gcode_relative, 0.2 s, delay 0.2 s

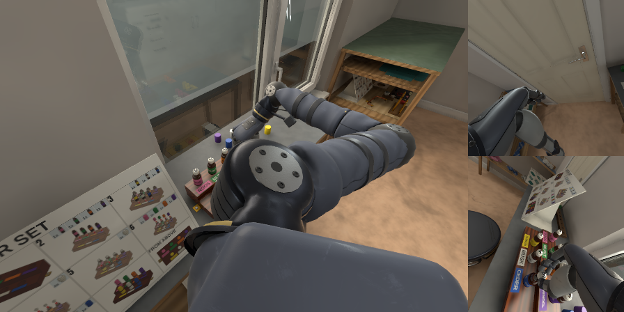R 139 -566 123, 0 0 -100, 77 64 -1, 10, tips 14 32 124, 25 57 126, 6 58 125, -10 43 56, -22 42 51. L 440 320 475, 0 0 -100, -100 0 0, 96, tips 15 12 123, 21 -106 124, 4 -106 125, -13 -107 122, -28 -104 102. Base. Head -77 46. Camera 68 -79 624, 16 -68 -72, -97 -22 0

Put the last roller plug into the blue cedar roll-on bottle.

T1 G91 G1 X-0.1 Y-0.2 Z-9.8 A0.0 B0.0 C0.0 S0.0
T1 M100 (middle) 0.1 0.0 -1.0
